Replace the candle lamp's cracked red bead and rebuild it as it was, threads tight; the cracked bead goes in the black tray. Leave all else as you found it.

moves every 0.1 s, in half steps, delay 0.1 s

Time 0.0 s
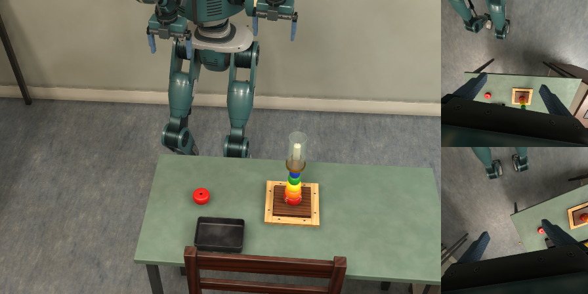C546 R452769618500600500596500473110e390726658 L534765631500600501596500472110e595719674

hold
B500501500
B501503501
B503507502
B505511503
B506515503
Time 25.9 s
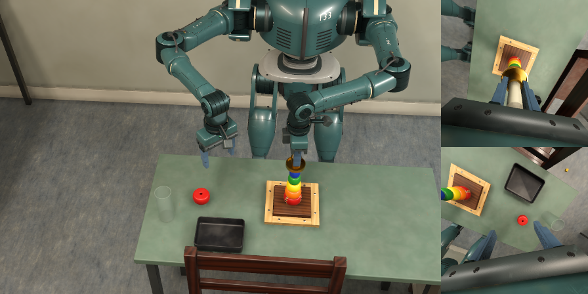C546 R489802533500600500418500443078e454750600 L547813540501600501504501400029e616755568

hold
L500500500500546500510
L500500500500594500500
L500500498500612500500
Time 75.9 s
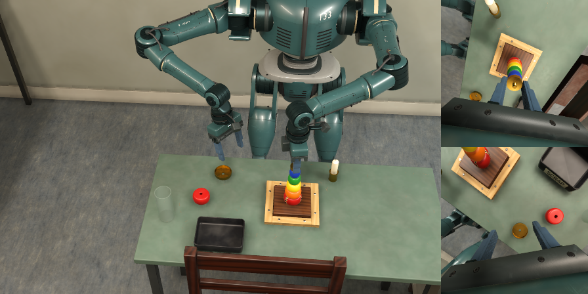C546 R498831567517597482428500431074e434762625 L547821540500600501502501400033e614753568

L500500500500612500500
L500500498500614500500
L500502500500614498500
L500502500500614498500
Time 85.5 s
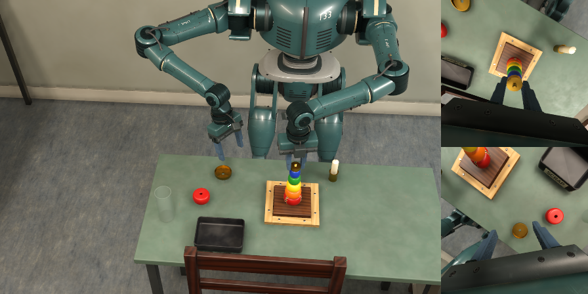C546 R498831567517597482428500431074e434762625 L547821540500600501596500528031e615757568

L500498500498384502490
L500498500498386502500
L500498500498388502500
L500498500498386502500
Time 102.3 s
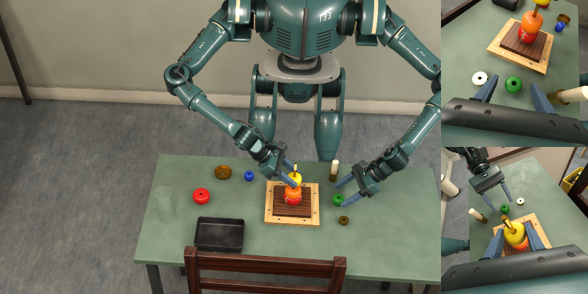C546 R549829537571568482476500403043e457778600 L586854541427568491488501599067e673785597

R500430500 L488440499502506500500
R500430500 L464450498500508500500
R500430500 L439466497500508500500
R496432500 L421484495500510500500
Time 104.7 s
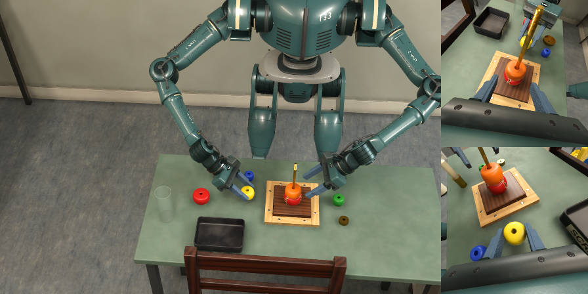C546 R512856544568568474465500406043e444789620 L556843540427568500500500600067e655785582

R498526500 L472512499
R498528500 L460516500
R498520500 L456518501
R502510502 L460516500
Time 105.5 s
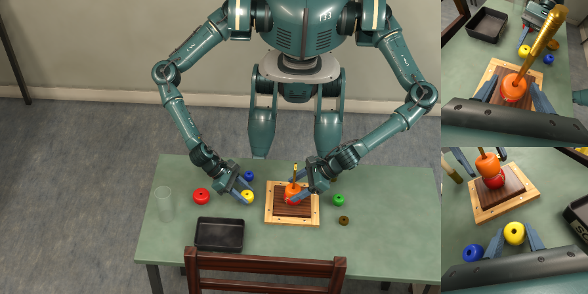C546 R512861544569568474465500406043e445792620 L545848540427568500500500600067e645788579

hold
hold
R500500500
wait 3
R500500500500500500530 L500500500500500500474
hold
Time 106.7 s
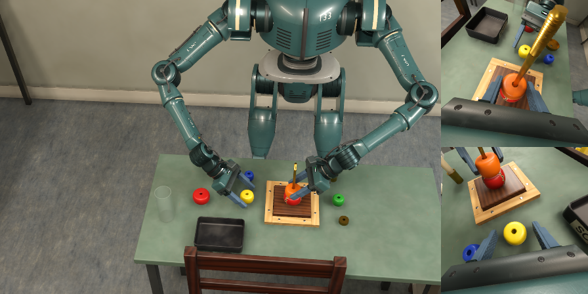C546 R512861544568568474465500406073e445792620 L545848540427568500500500600049e645788579

L500498500
R494488503 L500482500500500500490
R487472506 L500460498
R481452508 L500440500
R481440508 L498430500
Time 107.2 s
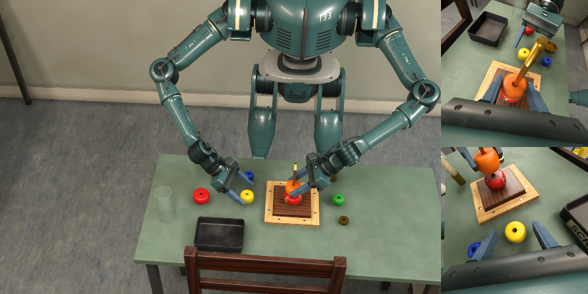C546 R509855545568568474465500406073e442789622 L545841540427568500500500600049e647784578

R498446504500498500500 L498426500
R522462500500496500500 L500426500
R554480494500492500500 L498426500
R581494489500488500500 L498426500
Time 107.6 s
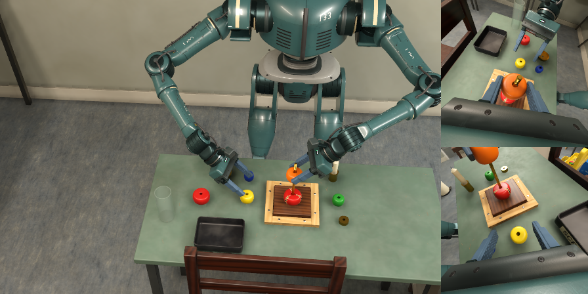C546 R513847545569568476468499405073e441785620 L545825540427568500500500600049e649776576

R595502483500488500500 L498426500
R597506483500490500500 L500426500
R579510485500494500500 L506432501
R555514490 L514442500
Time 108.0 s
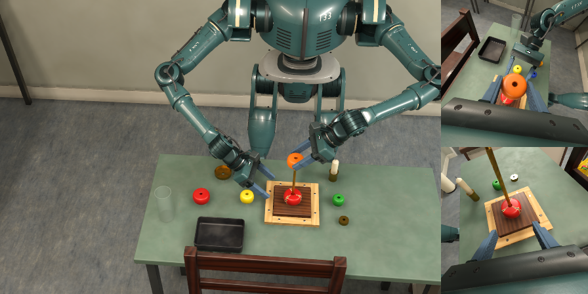C546 R533848541571568482475500403073e451789609 L545810540427568500500500600049e651769576

R528512495 L542464499e536480516
R510506499 L572486500e553492528
L599502501e569504543
R500498500500498500500 L609508500e572506550
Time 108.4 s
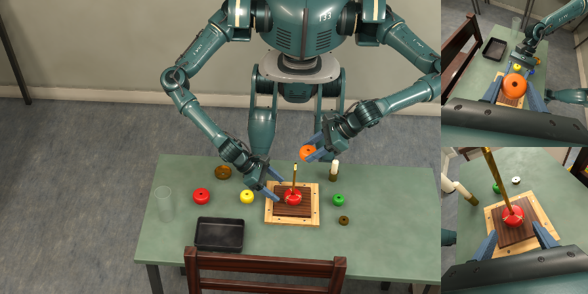C546 R537849541571568481475500403073e454790608 L559805540427568500500500600049e661767582

L593508500
L566506501
L536504500
L514500498
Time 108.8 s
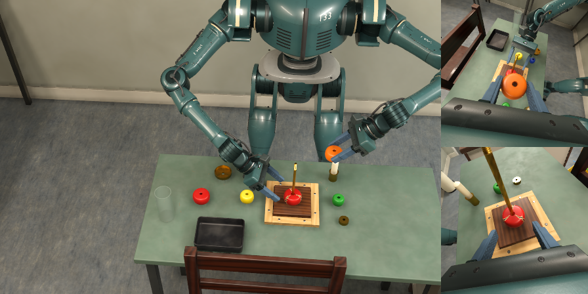C546 R536849541571568482476500403073e454790607 L574806540427568500500500600049e671767589

hold
hold
R514508496 L500500500
R529514493e522504481
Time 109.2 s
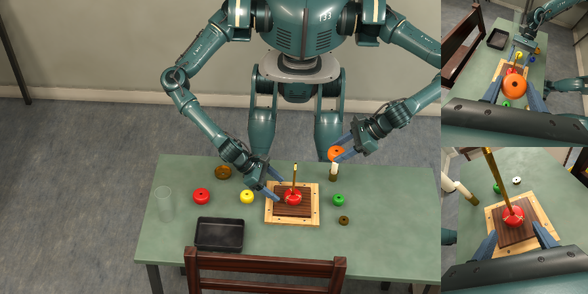C546 R537850540571568482476500403073e454790607 L574806540427568500501500600049e671767589

R543518489e532506476
R547518487e536510476
R541518489e532512480
R531514493
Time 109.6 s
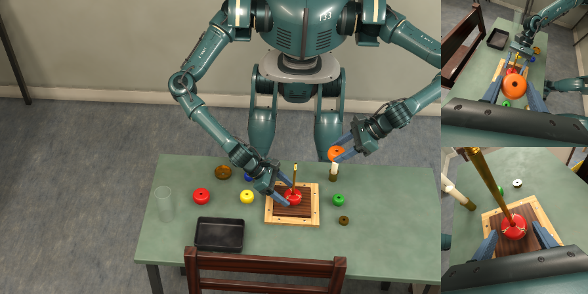C546 R546853538571568482476500403073e460791603 L574806540427568500500500600049e671767589

R516506496
hold
R500500500
hold
R500500500500500500474
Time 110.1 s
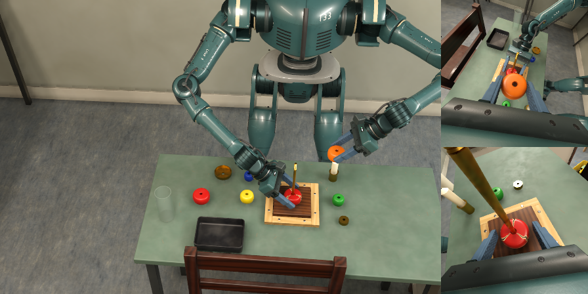C546 R548855537571568482476500403073e463793601 L574806540427568500500500600049e671767589

hold
hold
hold
hold
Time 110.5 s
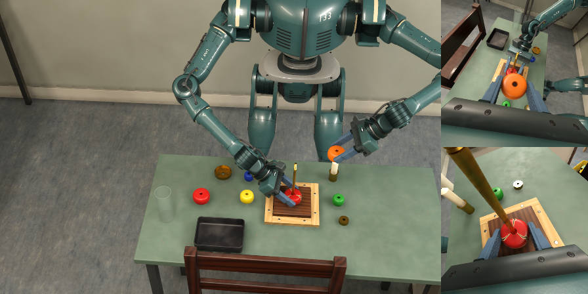C546 R548855537571568482476500403055e463793601 L574806540427568500500500600049e671767589

hold
R500496500
R500480500500500500490
R500458500
R500440498
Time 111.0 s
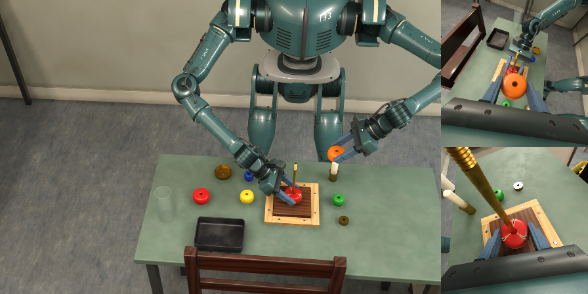C546 R548852537571568482476500403055e463792601 L574806540427568500500500600049e671767589

R500432500
R500428500
R500428500
R500428500
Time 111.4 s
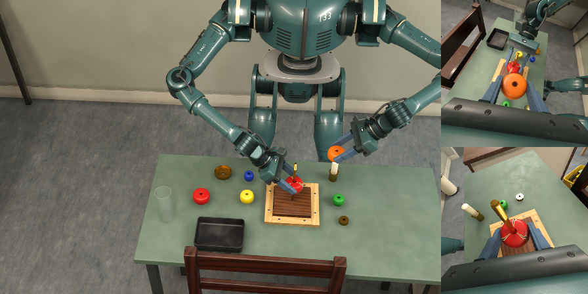C546 R548835537571568482476500403055e458782600 L574806540427568500500500600049e671767589

R502428500
R500428500
R500428500
R500430500e492460497
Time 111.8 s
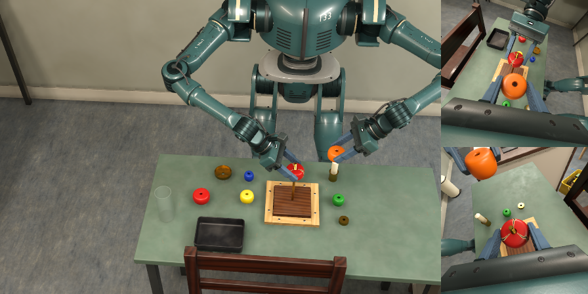C546 R548820538571568482476500403055e456775599 L574806540427568500500500600049e671767589

R500430500
R496432498500502500500
R489438493
R468458479500508500500
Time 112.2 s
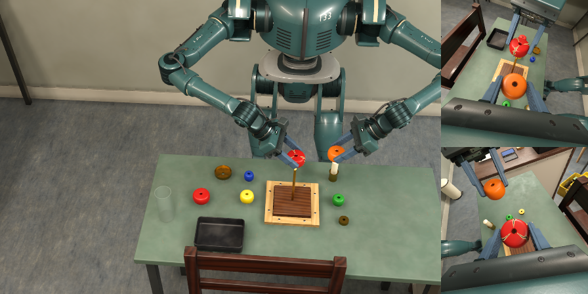C546 R548807537571568481475500403055e455769599 L574806540427568500500500600049e671767589

R444482464500514500500
R418496451500518498500
R401504441500522500500
R394514437500526500500
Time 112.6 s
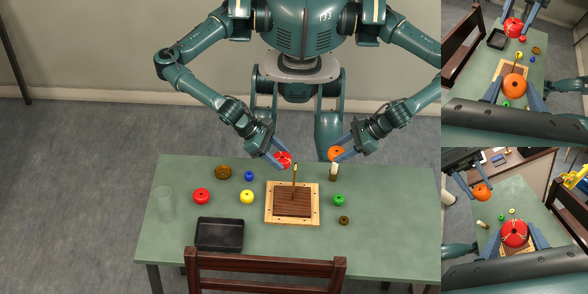C546 R531803527568568473463500407055e450767603 L574806540427568500500500600049e671767589

R398524437500528500500
R401540439500530500500
R405554444500530500500
R412568447500530502500
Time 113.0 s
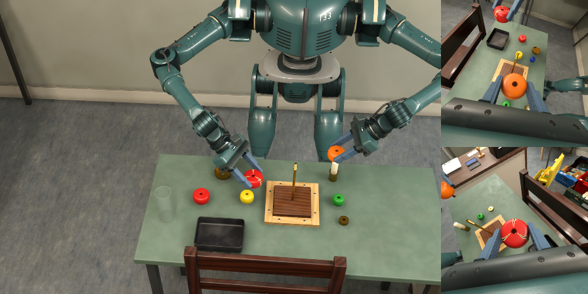C546 R513810516562568461446500416055e448769606 L574806540427568500500500600049e671767589

R420582452498530502500e504524502
R433594461498528500500
R444602468500528500500
R457606475500526500500
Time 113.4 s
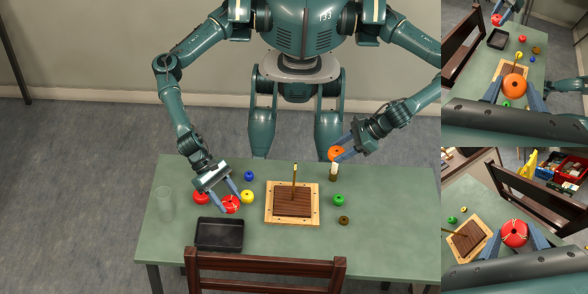C546 R495830506551568447428500431055e450778606 L574806540427568500500500600049e671767589

R468602479500522502500
R481584488500514500500
R493558495
R498530500
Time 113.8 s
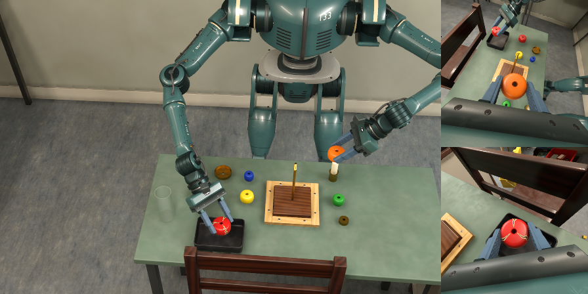C546 R490848503545568442421500439055e455787605 L574806540427568500500500600049e671767589

R500508500
hold
hold
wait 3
R500516500
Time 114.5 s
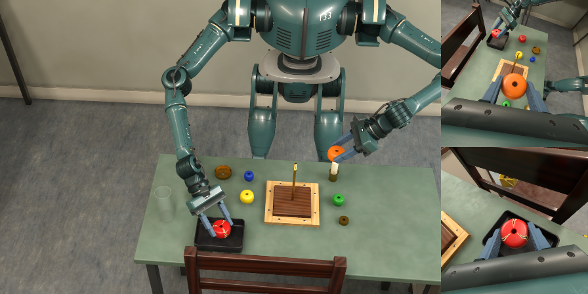C546 R490850503545568442421500439055e455788605 L574806540427568500500500600049e671767589

R500532500
R500542502
R498540502
R498534502
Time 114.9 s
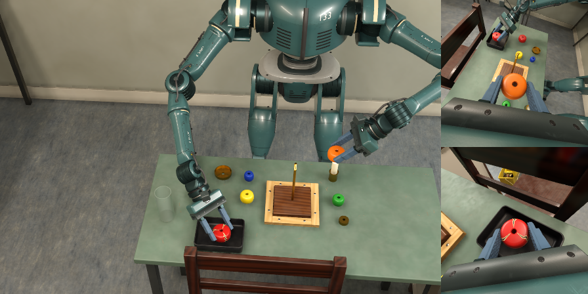C546 R490856503545568442421500439055e458791604 L574806540427568500500500600049e671767589

R500526502
hold
R500508502500502502500
hold
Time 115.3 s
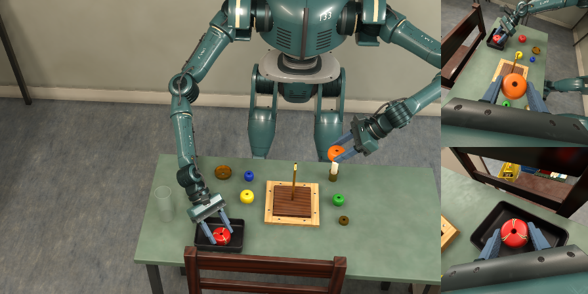C546 R490860503544568441420500439055e460794604 L574806540427568500500500600049e671767589

hold
R500500500500500500500
hold
hold
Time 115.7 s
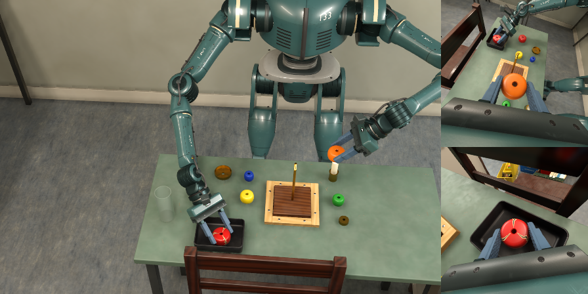C546 R490860503544568441420500440055e460794605 L574806540427568500500500600049e671767589

hold
R500502500500500500510
R500502500500500500508
hold
hold
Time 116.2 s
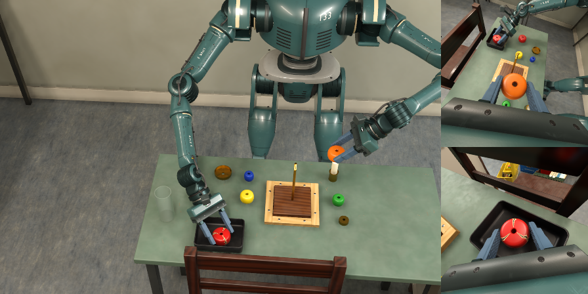C546 R490860503544568441420500440063e460794605 L574806540427568500500500600049e671767589

R500498500
R496486504
R491470511502498502500
R484448520
R481430528500498500500
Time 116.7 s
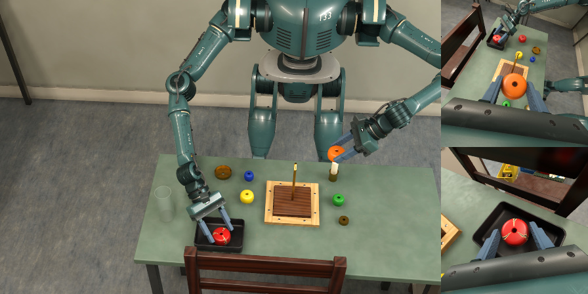C546 R489856504544568442421500439063e455790607 L574806540427568500500500600049e671767589

R473426547500490498500
R469432566500480500500
R461452585500474500500
R459476599500470498500
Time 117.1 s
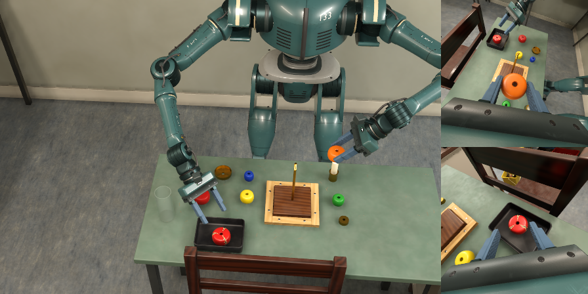C546 R484842514548568445425499434063e444783615 L574806540427568500500500600049e671767589

R454496608502468498500
R454506608500468498500
R460526595500470500500
R468546578500472500500
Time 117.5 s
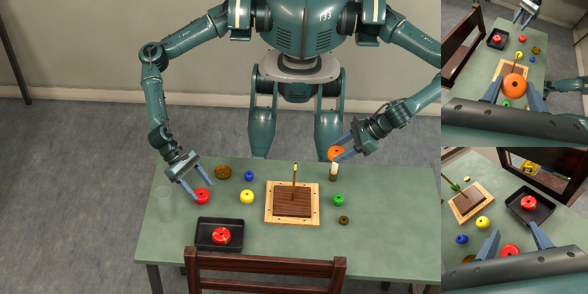C546 R473840538560568458443499418063e434780634 L574806540427568500500500600049e671767589

R483552548500480498500
R494548523
R503532508502496500500
R502514502
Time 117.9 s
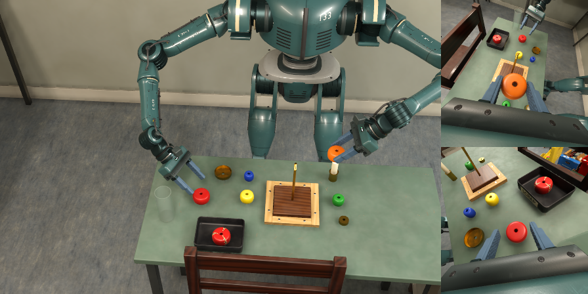C546 R470851547565568465453500412063e434784635 L574806540427568500500500600049e671767589

hold
R500500500
hold
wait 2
R504512496500500500513
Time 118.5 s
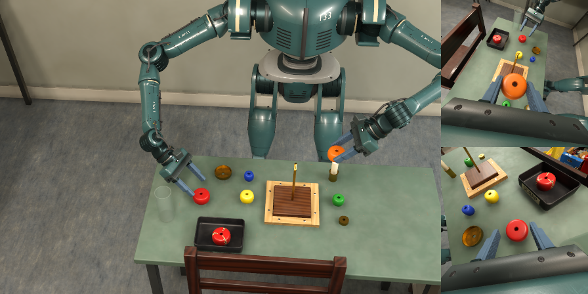C546 R470851547565568466453500412063e434784635 L574806540427568500500500600049e671767589

R507524493
R513534492
R515536490
R513532491
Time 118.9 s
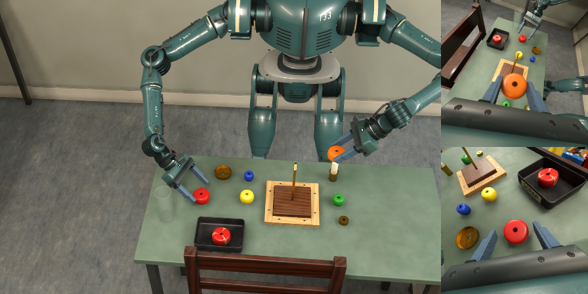C546 R472858545565568466454500411076e437788632 L574806540427568500500500600049e671767589

R509524495
hold
hold
hold
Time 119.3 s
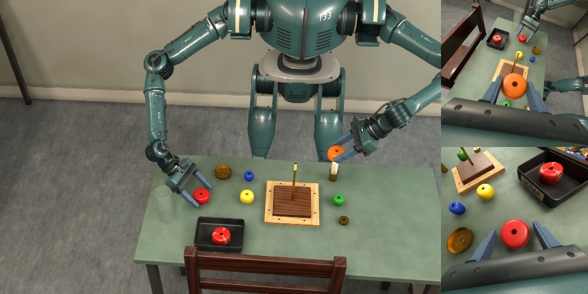C546 R474861545565568466453500411076e438790631 L574806540427568500500500600049e671767589

R500500500
R500500500500500500471
hold
hold
hold
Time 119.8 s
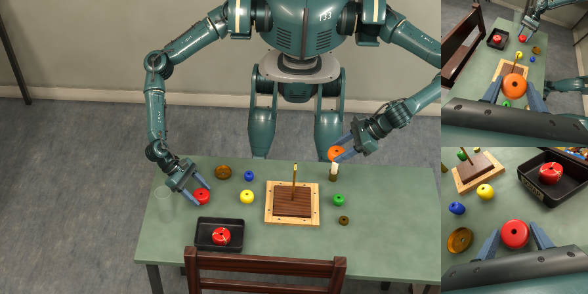C546 R474861545565568466453500411056e438790631 L574806540427568500500500600049e671767589

hold
hold
R500496500
R500480500e492482503
R502456498
